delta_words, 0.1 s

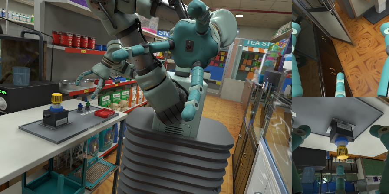R -247 232 942, -43 90 -8, -40 -27 -88, 114, tips 0 -65 147, 56 32 147, -56 32 147. L 28 14 278, -51 34 -79, -84 0 54, 142, tips 0 82 147, 71 -41 147, -71 -41 147. Base. Camera 433, 3 23 97, 99 -14 0

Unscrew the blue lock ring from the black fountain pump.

R left 12 near 1 tipnear 1 cw 3 tipright 1 close 9t500507500i495497500m505497500 L right 0 B500500500
